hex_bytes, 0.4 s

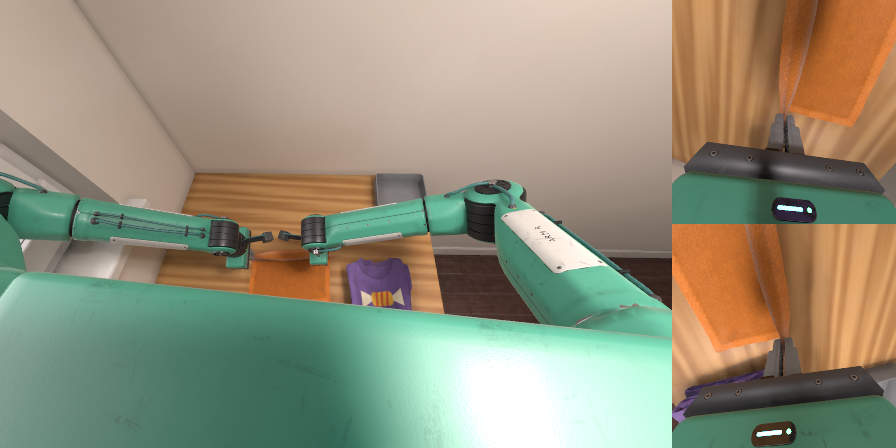R -47 757 332, 0 98 19, -3 -19 98, 4. L -266 757 321, 0 98 19, 3 19 -98, 4. Base. Head 6 60. Camera 857, 0 87 50, 100 0 0

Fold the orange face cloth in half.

7FF61D7E26EE7FC7FFF288059F57DB91A80E80FFFF800800800800800
